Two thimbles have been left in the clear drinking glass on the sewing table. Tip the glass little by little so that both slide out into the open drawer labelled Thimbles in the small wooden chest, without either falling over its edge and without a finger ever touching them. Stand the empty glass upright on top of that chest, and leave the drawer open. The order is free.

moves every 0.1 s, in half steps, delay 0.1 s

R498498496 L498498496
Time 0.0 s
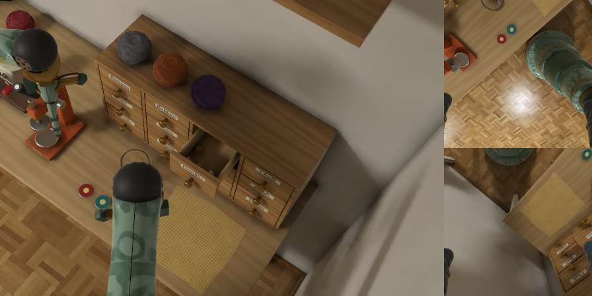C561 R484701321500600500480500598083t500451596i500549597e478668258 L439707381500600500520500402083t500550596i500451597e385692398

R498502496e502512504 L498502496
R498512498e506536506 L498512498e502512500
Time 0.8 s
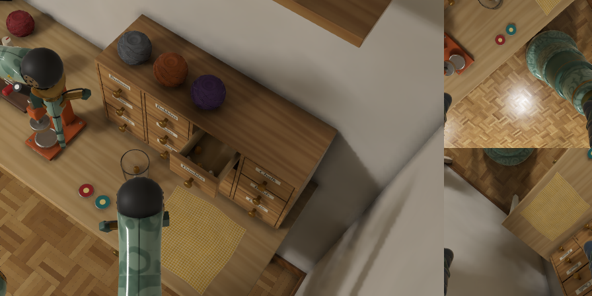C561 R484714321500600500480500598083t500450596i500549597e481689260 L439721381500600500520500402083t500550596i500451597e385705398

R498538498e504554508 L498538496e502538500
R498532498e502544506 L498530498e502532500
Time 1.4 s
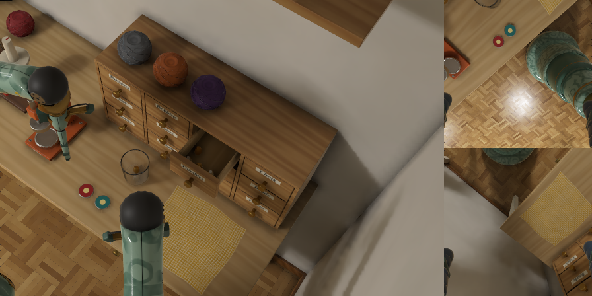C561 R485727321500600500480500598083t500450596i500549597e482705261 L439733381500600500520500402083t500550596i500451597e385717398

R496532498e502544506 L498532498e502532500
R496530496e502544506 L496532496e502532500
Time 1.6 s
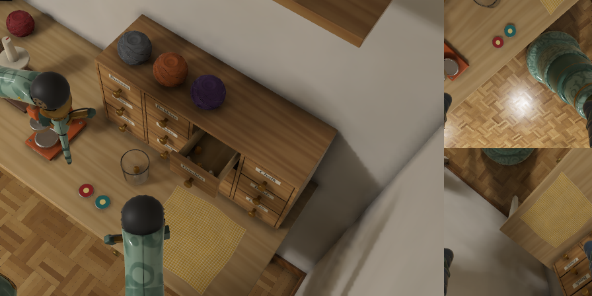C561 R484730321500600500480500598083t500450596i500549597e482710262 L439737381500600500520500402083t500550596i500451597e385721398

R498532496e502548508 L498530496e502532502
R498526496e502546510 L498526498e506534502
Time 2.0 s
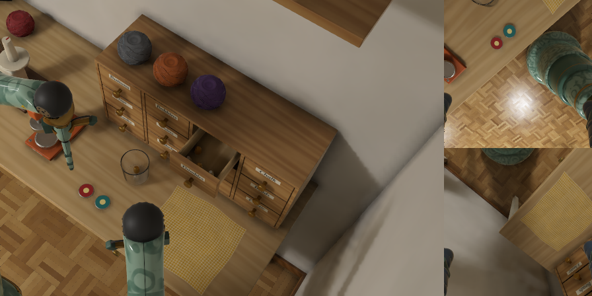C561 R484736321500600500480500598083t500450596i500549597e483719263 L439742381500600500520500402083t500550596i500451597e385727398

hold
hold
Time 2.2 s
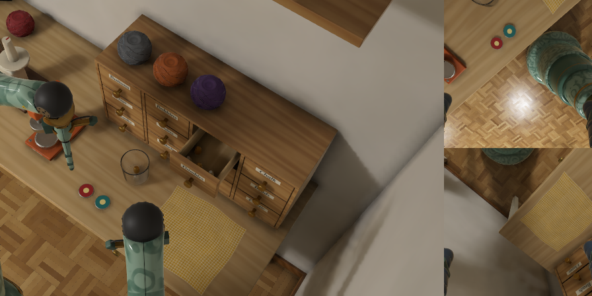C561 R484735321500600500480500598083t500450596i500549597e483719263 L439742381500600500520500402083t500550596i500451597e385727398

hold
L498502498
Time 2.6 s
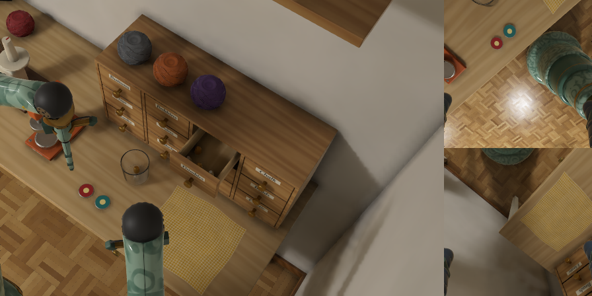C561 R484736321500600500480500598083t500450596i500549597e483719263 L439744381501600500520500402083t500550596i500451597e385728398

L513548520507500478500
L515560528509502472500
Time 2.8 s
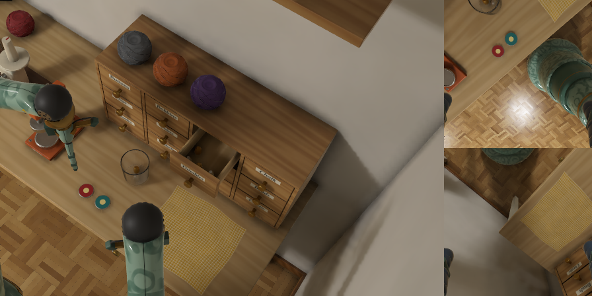C561 R484736321500600500480500598083t500450596i500549597e483719263 L441749384509600503520501402083t500550596i500451597e381731397

L517570533509500468500e453550479
L517576537509498466500e455562471
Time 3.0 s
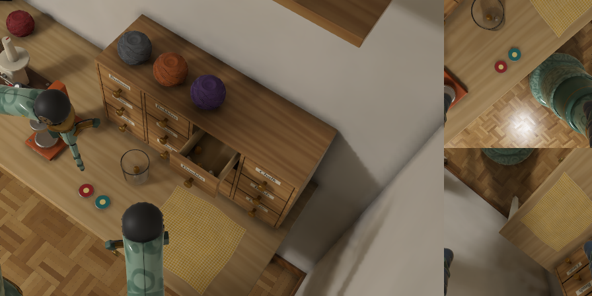C561 R484736321500600500480500598083t500450596i500549597e483719263 L443756388520598506520502402083t500550596i500451597e376736394

L517578537509498464500e455564465
L515576534509498462500
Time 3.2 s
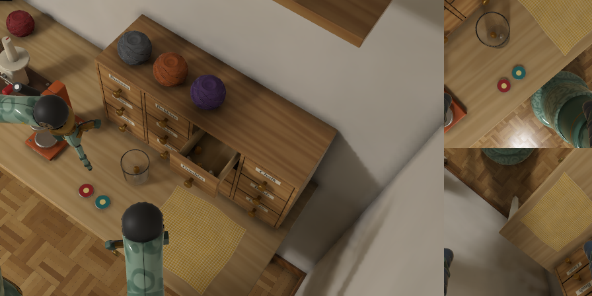C561 R484736321500600500480500598083t500450596i500549597e483719263 L446765392532594509521502402083t500550596i500451597e371743391

L511574532509496464500
L511574530509494464500
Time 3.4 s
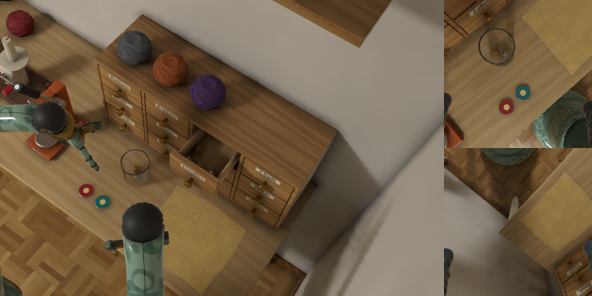C561 R484736321500600500480500598083t500450596i500549597e483719263 L447773396545589512522502403083t500550596i500451597e366748386

L509574528509494464500
L507572526509494464500
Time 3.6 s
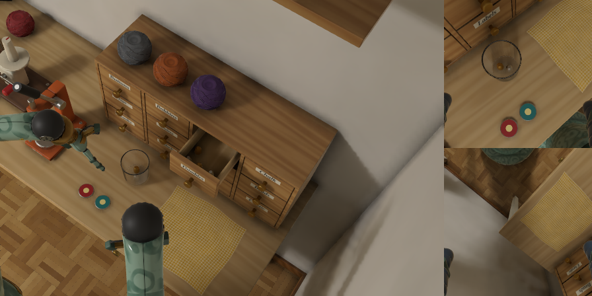C561 R484736321500600500480500598083t500450596i500549597e483719263 L449781399555582516525502403083t500550596i500451597e363753381

L505574524511492464500
L505574520511490464500
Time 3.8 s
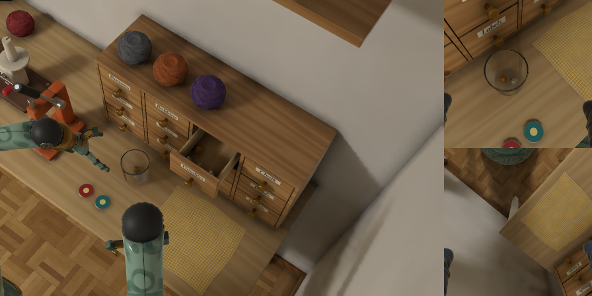C561 R484736321500600500480500598083t500450596i500549597e483719263 L450789402565573521528502404083t500550596i500451597e361759376

L504574516509490464500
L502574512509492464500
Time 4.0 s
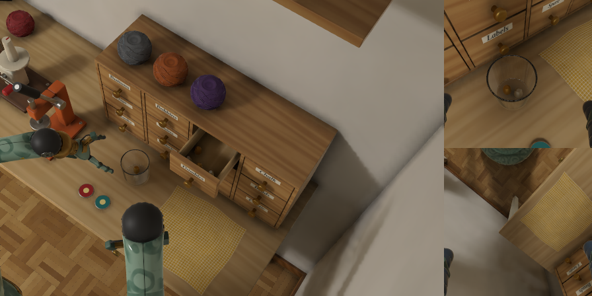C561 R484736321500600500480500598083t500450596i500549597e483719263 L450797404573563526532502405083t500550596i500451597e360765370

L502570508509492468500
L500560504509492472500
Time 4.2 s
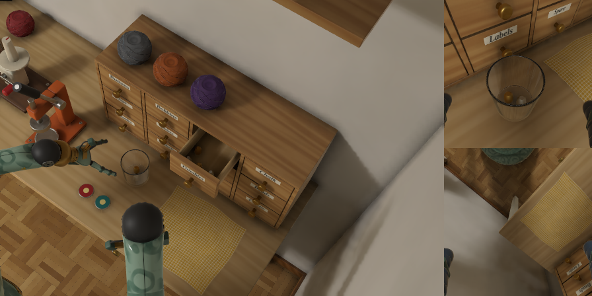C561 R484736321500600500480500598083t500450596i500549597e483719263 L451805405579554530534501406083t500550596i500451597e361769366

L500546502507492478500
L500532502504494484500
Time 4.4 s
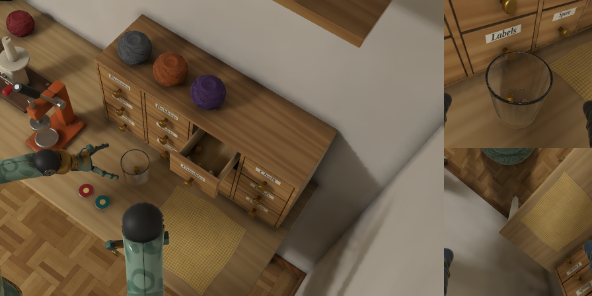C561 R484736321500600500480500598083t500450596i500549597e483719263 L451810406582546533537500407083t500550596i500451597e362772363

L498516500
L498504498
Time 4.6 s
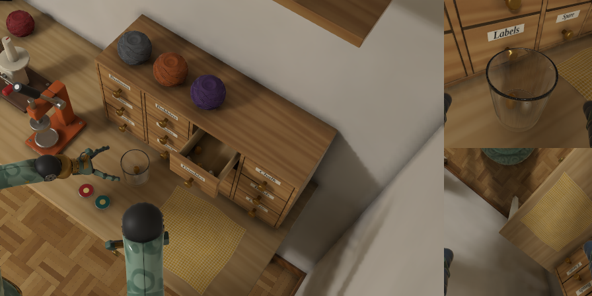C561 R484736321500600500480500598083t500450596i500549597e483719263 L451812406584543535538500408083t500550596i500451597e362772363

hold
hold
hold
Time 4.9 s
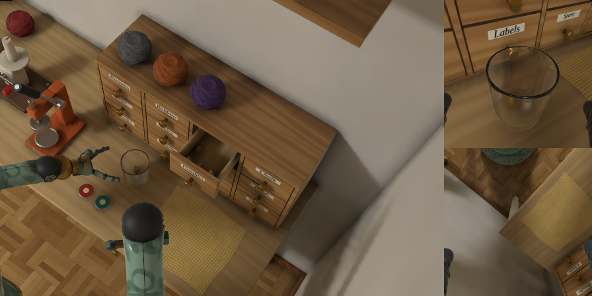C561 R484736321500600500480500598083t500450596i500549597e483719263 L451812406583543534538500408083t500550596i500451597e362772363

hold
hold
L498496496
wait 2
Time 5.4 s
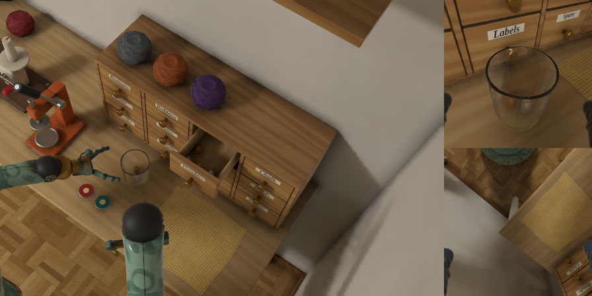C561 R484736321500600500480500598083t500450596i500549597e483719263 L451812406584543534538500408083t500550596i500451597e362772363

hold
L516510502
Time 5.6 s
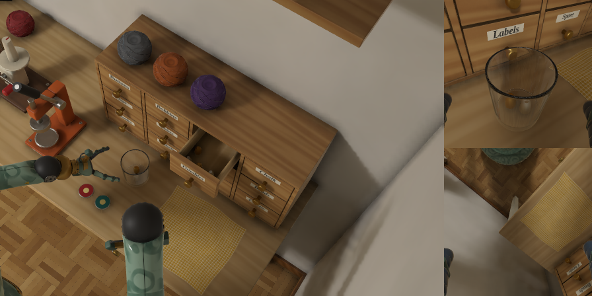C561 R484736321500600500480500598083t500450596i500549597e483719263 L451812406584543534538500408083t500550596i500451597e362772363

L534524507
L544534511
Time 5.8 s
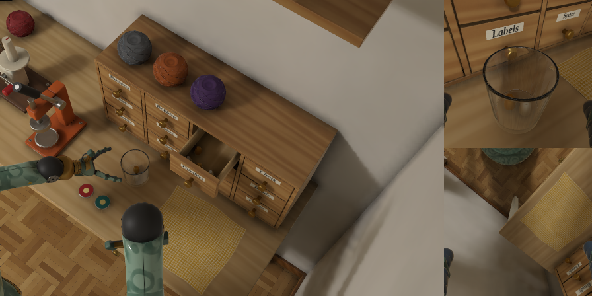C561 R484736321500600500480500598083t500450596i500549597e483719263 L455815407584543534538500408083t500550596i500451597e366775364

L546540513
L542538513
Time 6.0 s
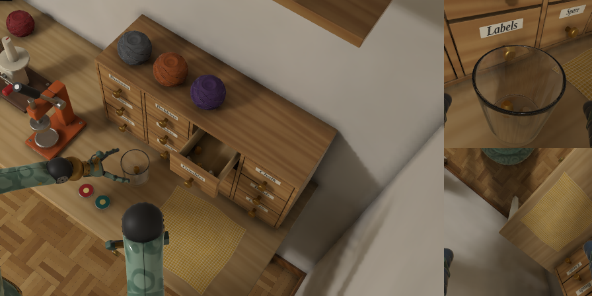C561 R484736321500600500480500598083t500450596i500549597e483719263 L460819408584543534538500408083t500550596i500451597e372777366

L534534511
L524524509
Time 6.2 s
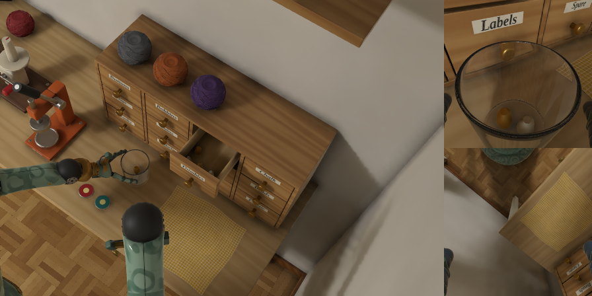C561 R484736321500600500480500598083t500450596i500549597e483719263 L464823410584543534538500408083t500550596i500451597e377778368

L516514504
L506506500
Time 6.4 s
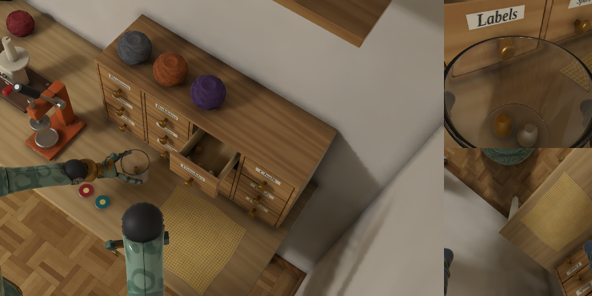C561 R484736321500600500480500598083t500450596i500549597e483719263 L466825411584543534538500408083t500550596i500451597e380778370

hold
hold
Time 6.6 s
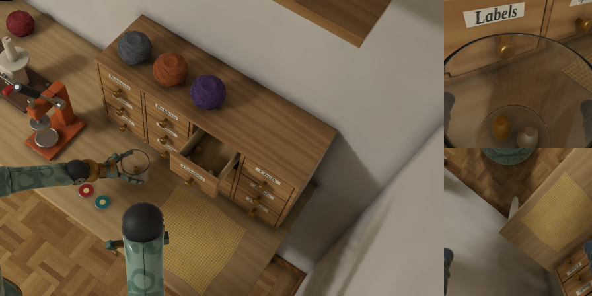C561 R484736321500600500480500598083t500450596i500549597e483719263 L466825411583543534538500408083t500547597i500454597e380778370

Lt500496500i500505500
Lt500495500
Lt500495500i500505500
Lt500496500i500504500
Lt500496500i500504500
Li500504500
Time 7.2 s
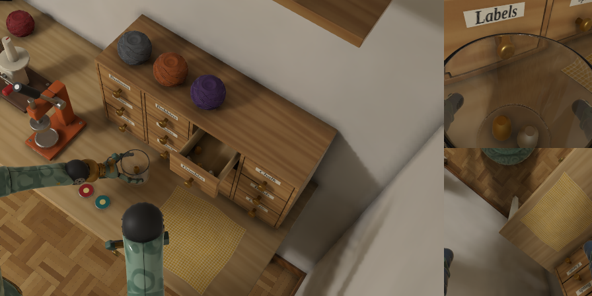C561 R484736321500600500480500598083t500450596i500549597e483719263 L466825411584543534538500408073t500542596i500458597e380778370

Lt500497500i500499500
Lt500490502i500518502
Lt500476500i500538496
Lt500466496i500552486
L500496498t500466496i500550486
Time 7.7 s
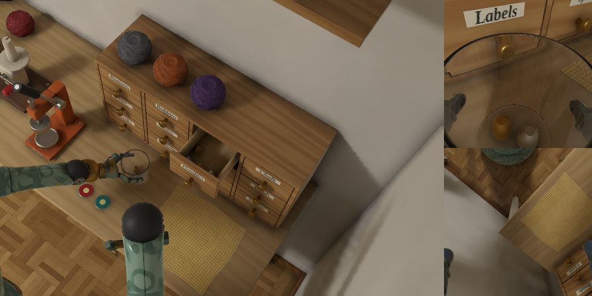C561 R484736321500600500480500598083t500450596i500549597e483719263 L466825411584543534538500408069t500540597i500460597e380778370

L500484498t500465495i500550485
L500470496
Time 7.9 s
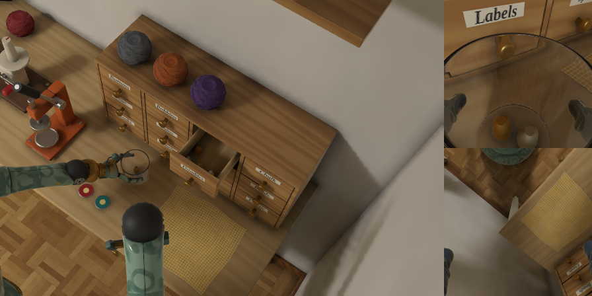C561 R484736321500600500480500598083t500450596i500549597e483719263 L466825411584543534538500408068t500540597i500460597e380778369

L500454490
L500438484502502498500
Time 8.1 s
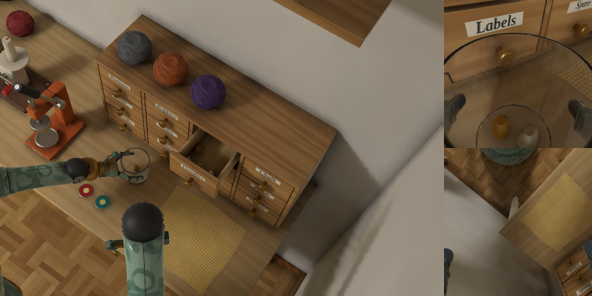C561 R484736321500600500480500598083t500450596i500549597e483719263 L466820410583543534538500408068t500539597i500460597e378779367

L503418474502504500500
L507406466500506500500
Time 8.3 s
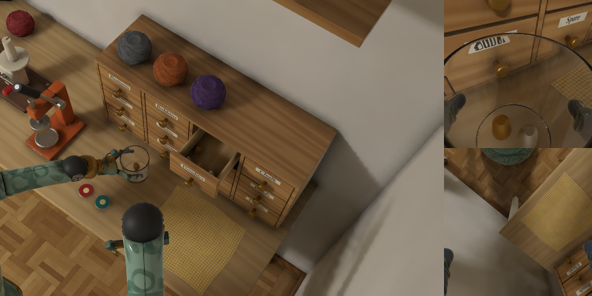C561 R484736321500600500480500598083t500450596i500549597e483719263 L467812408584543533537500407068t500539597i500460597e376780364

L511404458
L513406454500504500500
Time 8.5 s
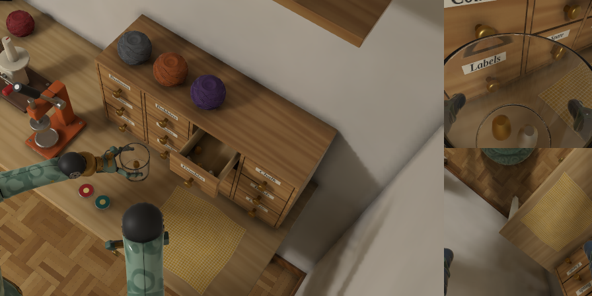C561 R484736321500600500480500598083t500450596i500549597e483719263 L468802404585543532535500406068t500539597i500460597e375781362

L518408451500506500500
L522410449500506498500
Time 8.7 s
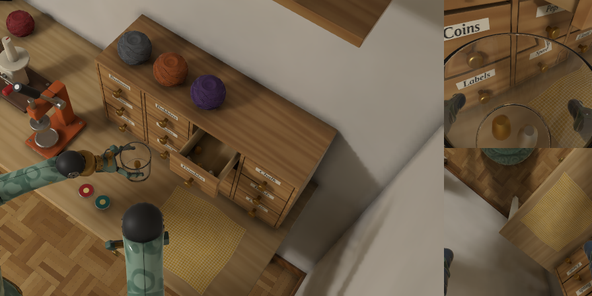C561 R484736321500600500480500598083t500450596i500549597e483719263 L470793399585543530533500406068t500539597i500460597e375782361

L526412449498506500500
L530414447494506502500
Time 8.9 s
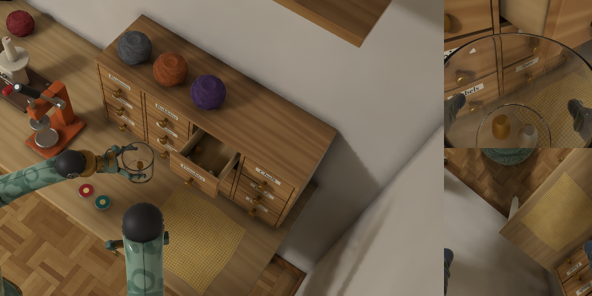C561 R484736321500600500480500598083t500450596i500549597e483719263 L473784393586543528531499405068t500539597i500460597e378783361

L536416447490506502500
L540418449484506504500
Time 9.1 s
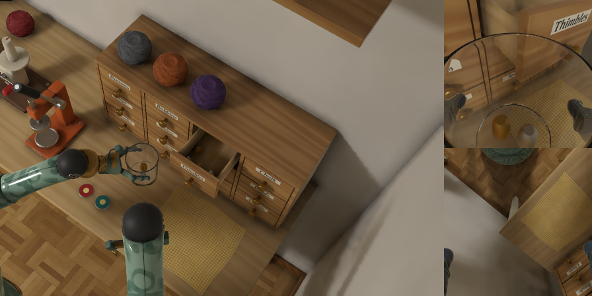C561 R484736321500600500480500598083t500450596i500549597e483719263 L476775388586545525530496405068t500539597i500460597e384783364

L545420453478506505500
L551422458474506505500
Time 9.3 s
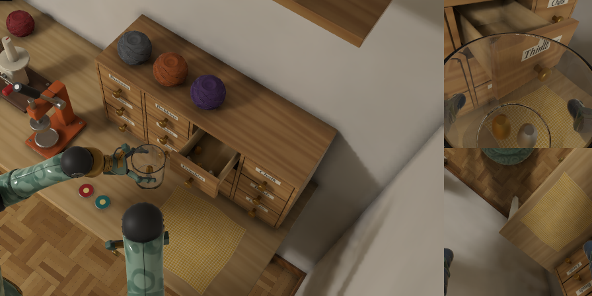C561 R484736321500600500480500598083t500450596i500549597e483719263 L481767383586548519528489405068t500539597i500460597e393782368

L559426464470504505500
L565432470468504507500
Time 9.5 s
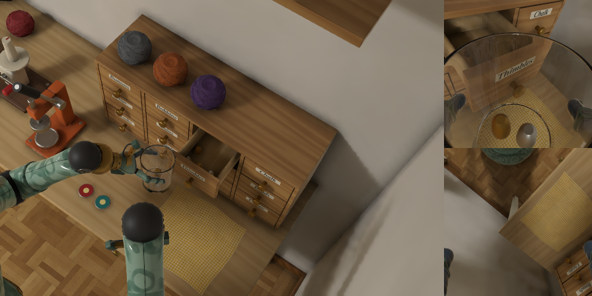C561 R484736321500600500480500598083t500450596i500549597e483719263 L488759379585552512526479406068t500539597i500460597e405779373

L569440478468504507500
L568448486466504507500
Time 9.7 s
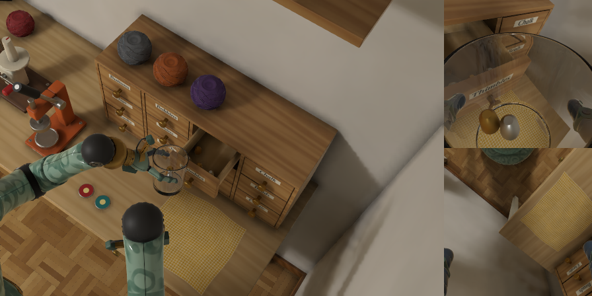C561 R484736321500600500480500598083t500450596i500549597e483719263 L496753377583555505526469409068t500539597i500460597e416775375

L562458492468504507500e588464495
L556468498474502505500
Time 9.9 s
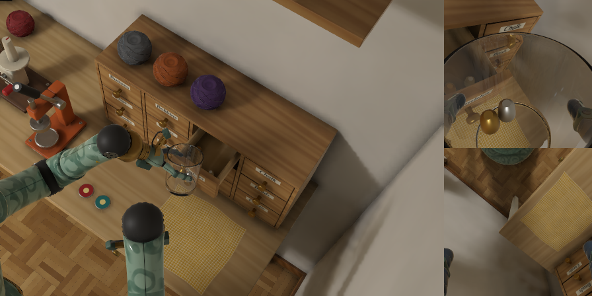C561 R484736321500600500480500598083t500450596i500549597e483719263 L503749376582558497526458413068t500539597i500460597e425771375

L544478499480502503500
L530484501486500502500
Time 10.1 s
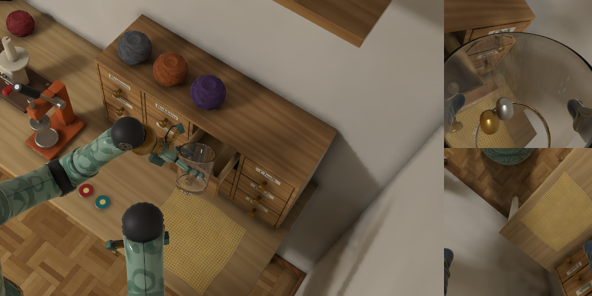C561 R484736321500600500480500598083t500450596i500549597e483719263 L508747376581559491526452416068t500539597i500460597e431768374

L514490500492500502500
L504494498
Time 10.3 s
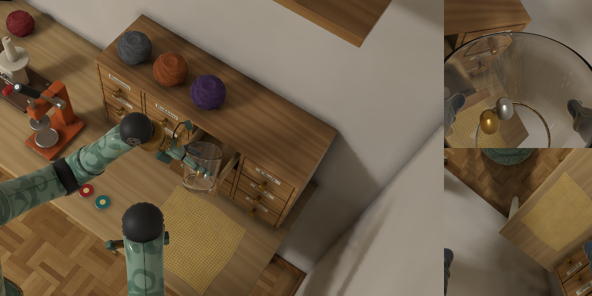C561 R484736321500600500480500598083t500450596i500549597e483719263 L510746376580559490526449418068t500539597i500460597e433767374

hold
hold
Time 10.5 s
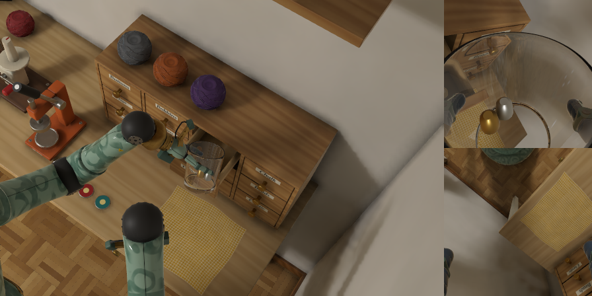C561 R484736321500600500480500598083t500450596i500549597e483719263 L510746376580559489526449418068t500539597i500460597e433767374

hold
hold
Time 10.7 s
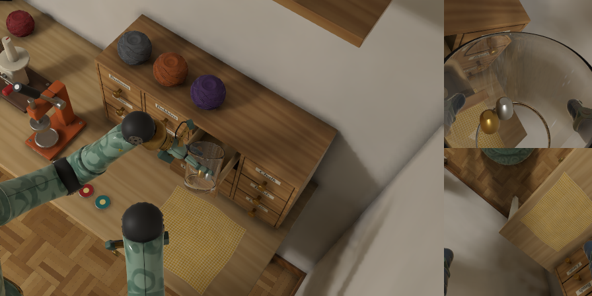C561 R484736321500600500480500598083t500450596i500549597e483719263 L510746376580559489526449418068t500539597i500460597e433767374

L496498498
hold
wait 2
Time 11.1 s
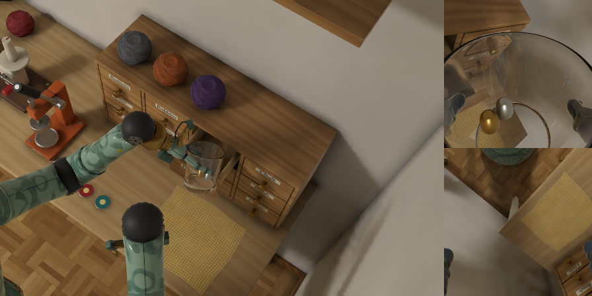C561 R484736321500600500480500598083t500450596i500549597e483719263 L510746376580559489526449418068t500539597i500460597e433767374

L498498498492500502500
L498498500484500504500
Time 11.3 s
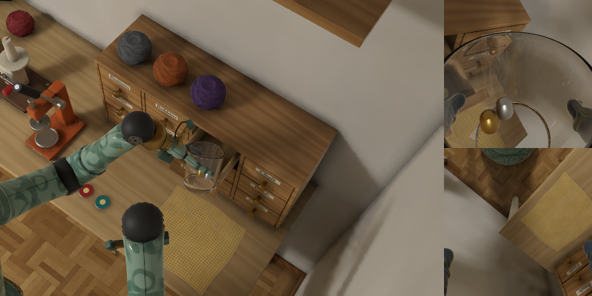C561 R484736321500600500480500598083t500450596i500549597e483719263 L510746376580559488527448419068t500539597i500460597e433767374

L498500502476500505500
L498502504470500507500
